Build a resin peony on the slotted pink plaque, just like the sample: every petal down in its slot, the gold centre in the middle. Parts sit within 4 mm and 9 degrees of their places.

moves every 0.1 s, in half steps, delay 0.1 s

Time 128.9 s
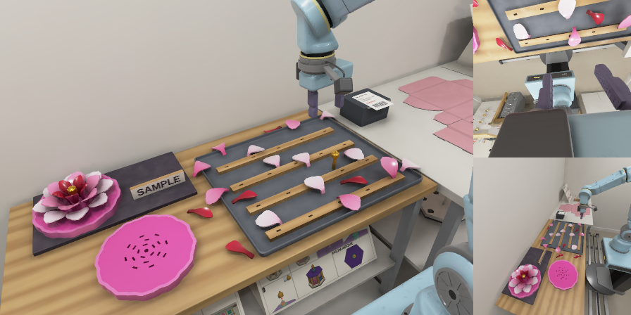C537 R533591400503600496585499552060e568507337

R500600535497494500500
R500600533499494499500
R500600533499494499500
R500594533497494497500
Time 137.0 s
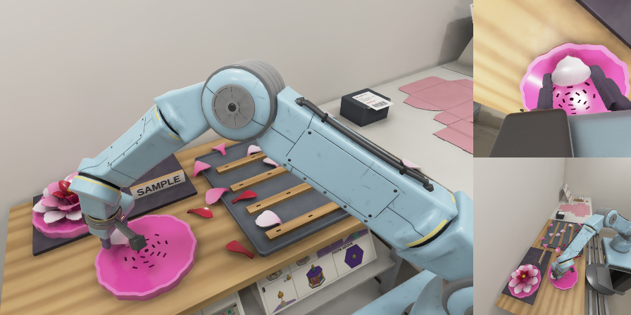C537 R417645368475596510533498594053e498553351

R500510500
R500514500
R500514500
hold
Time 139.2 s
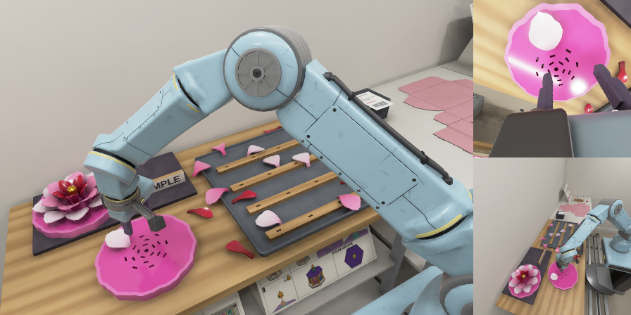C537 R437635370489599506539499592059e511539353

R605496520495508486500
R604498522495506486500
R605502520495506486500
R605504520495506486500
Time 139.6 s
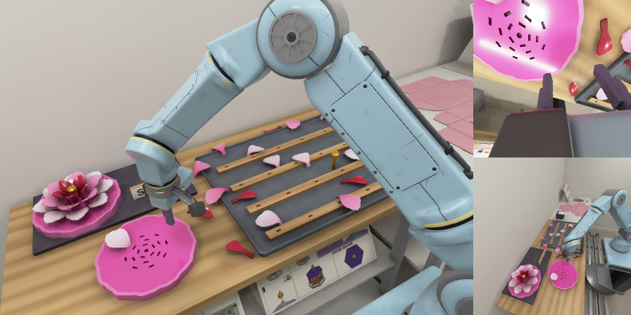C537 R457634374498600503543498590059e519533355

R605506520495506486500
R602510520496506484500
R600514520496508484500
R591516517495508483500
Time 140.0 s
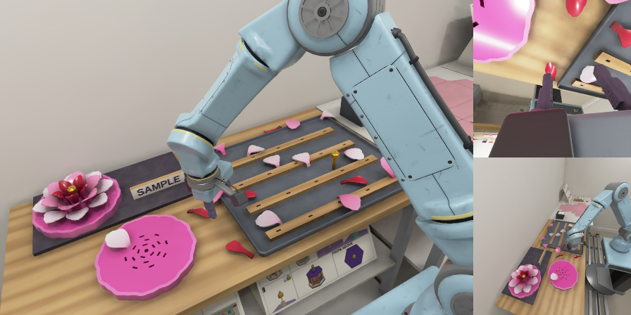C537 R483636379510599499548496588059e530527357

R580522514497508481500e516502518
R560526510498506486500e508508517
R541528506498504491500
R521524502499502496500
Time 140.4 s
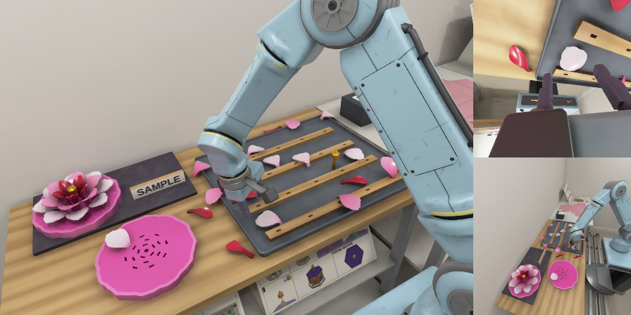C537 R498641381521598496552493585059e532528360

R510518499500500497500
R504510499
hold
hold
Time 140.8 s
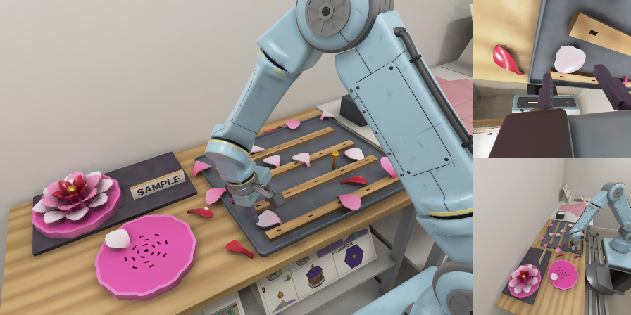C537 R500644381522597496552492585059e531529361

hold
hold
R503512503
R506526503500498497500
R508532500
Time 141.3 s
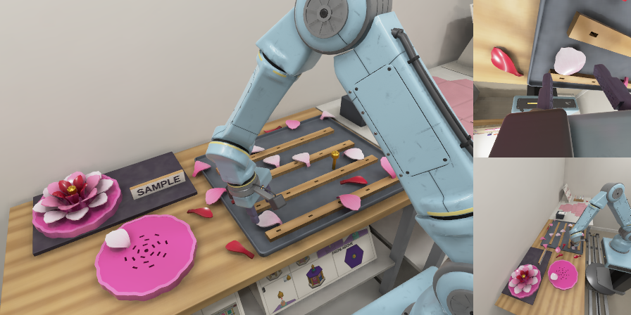C537 R501646382522597496552492585059e531529362

R507530499
R508524500
R506518500
R504510502
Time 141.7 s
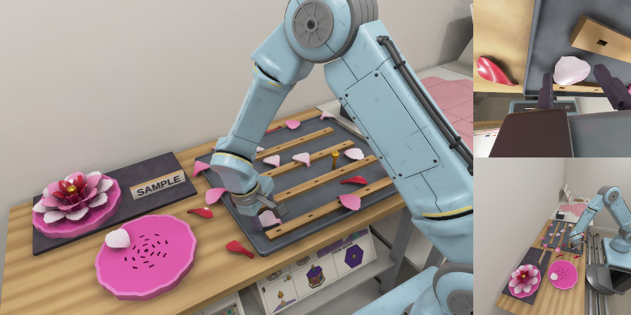C537 R502652382524597496551491586059e528533364

hold
hold
R500500500500500500484
hold
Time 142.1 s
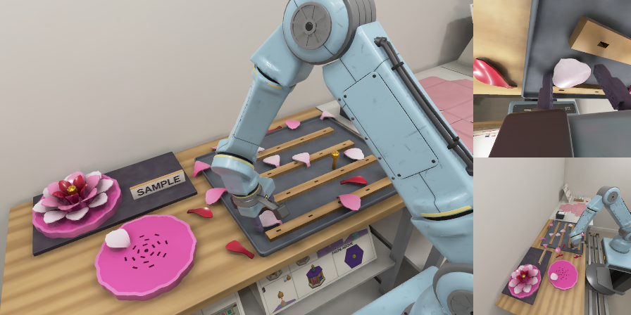C537 R503653382524597496551491586058e528534365

hold
hold
R500498500
R500488500
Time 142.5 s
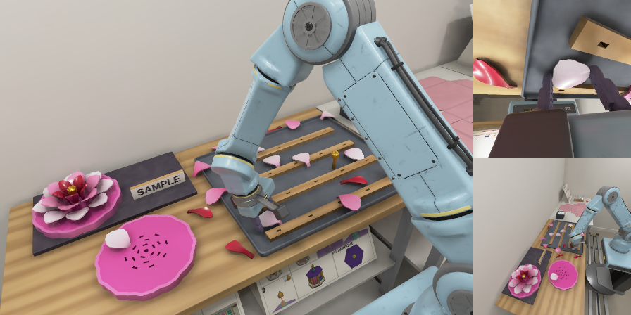C537 R503653382524597496551491586051e528534365

R500474500
R500454500
R500444500
R500462500
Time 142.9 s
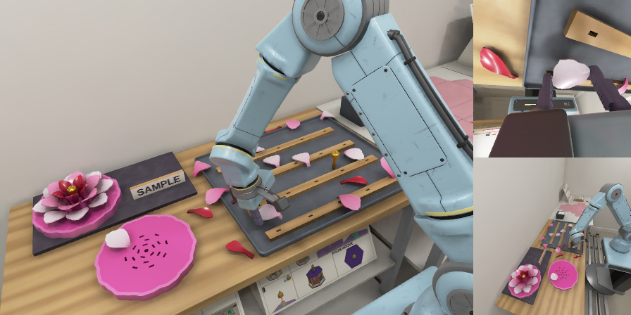C537 R503646382523597496551491586051e530530362

R500488500
hold
hold
R494484500501504501500
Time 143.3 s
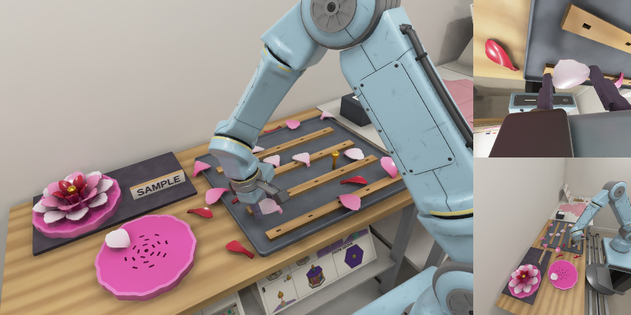C537 R503643382524597496551491586051e533527360

R486470499504508502500
R473468500510514505500
R459476502512520508500
R440480503514524509500
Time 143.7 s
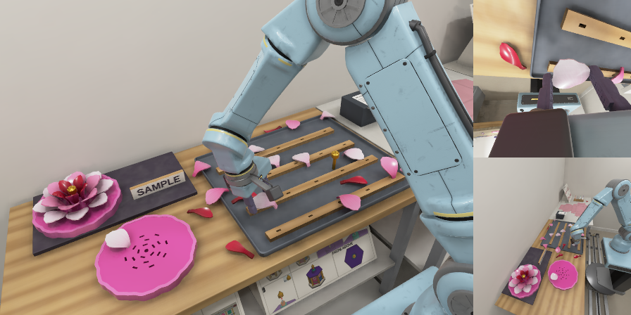C537 R498637382521598499558489581051e534525357

R423482502516528512500
R406488501515530513500
R397492502515528513500
R392494503514526512500
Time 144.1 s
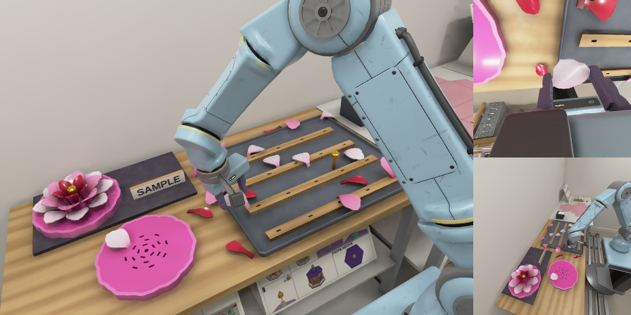C537 R480634383513599507575486565051e527526353

R389496503512526513500
R389500503512526513500
R390504501511524515500
R391506502511526515500
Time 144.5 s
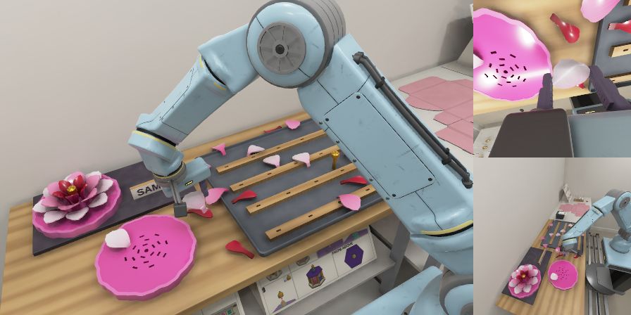C537 R456633384506599514587488548051e515533349

R391508505512528516500
R399512502511528517500
R412516502512528519500
R432518502511524517500
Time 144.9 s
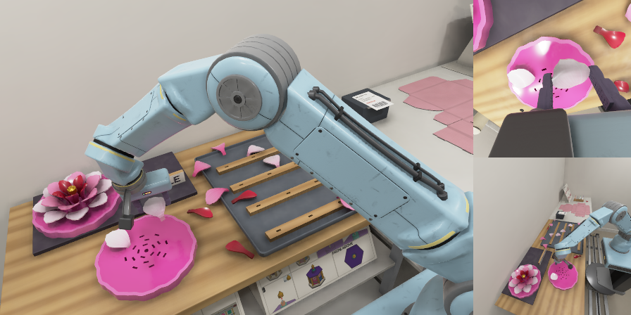C537 R434635384498598522596496527051e502545345

R449520503508520515500
R466524504505516512500
R476530500502510509500
R489524502
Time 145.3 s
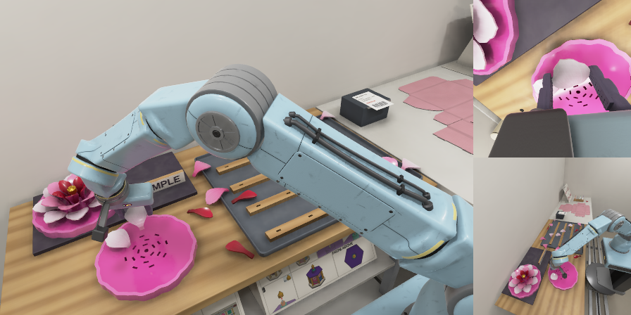C537 R423640385492596528599505514051e494553342

R497514503
R500506500
hold
hold
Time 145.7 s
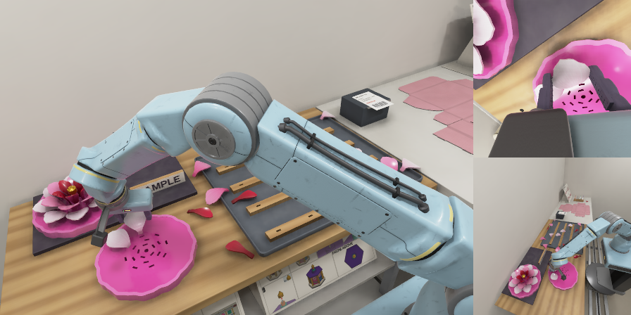C537 R422643385491596528599506513051e493556342

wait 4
R500502500501500499500
R500506500
R499510499
R500510500
